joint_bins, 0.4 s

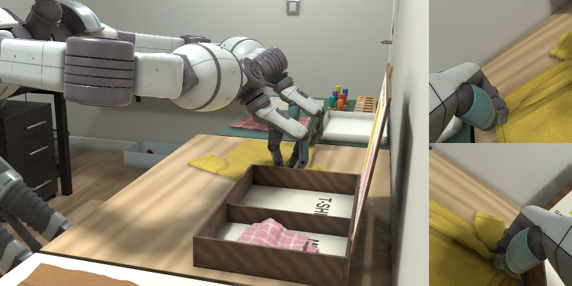R joints 128 27 -99 102 52 -75 85, 801 33 22, -1 0 -100, 100 -3 -1, 0, tips 21 46 154, 30 64 155, 6 65 154. L joints 110 60 -77 107 55 -65 50, 808 296 21, 0 0 -100, -100 3 0, 0, tips 20 -48 154, 30 -58 153, 6 -62 154. Torso joints 280. Base. Camera 998 -1203 438, -29 92 -27, 95 30 0

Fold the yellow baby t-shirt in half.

132 128 134 126 143 123 120 1 128 128 128 128 128 128 128 128 128 134 128 131 127 142 116 121 0 128 128 128 128 128 128 128 128 128 128 128 128 128
